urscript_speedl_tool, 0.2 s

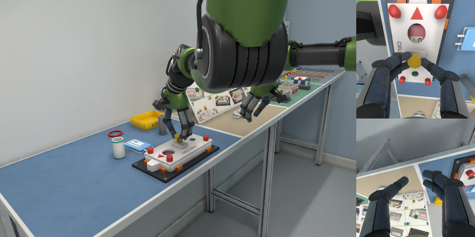R 235 301 831, -21 93 31, -81 2 -59, 29, tips 0 -24 145, 12 22 146, -12 23 147. L -14 324 739, 5 100 -6, -69 7 72, 17, tips 0 17 145, 12 -16 146, -12 -17 146. Base. Camera 1248, -2 34 94, 100 5 0

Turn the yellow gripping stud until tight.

speedl(in_tool([0.000, 0.000, 0.000, 0.00, 0.00, 0.00]), a=5) # right
rq_move(196) # right
set_thumb([0.000, 0.000, 0.000]) # right
set_index([0.000, 0.000, 0.000]) # right
set_middle([0.000, 0.000, 0.000]) # right
speedl(in_tool([-0.002, 0.001, 0.001, 0.00, 0.06, 0.94]), a=5) # left
rq_move(250) # left
set_thumb([0.000, 0.000, 0.000]) # left
set_index([0.000, 0.000, 0.000]) # left
set_middle([0.000, 0.000, 0.000]) # left
set_base([0.000, 0.000, 0.00])
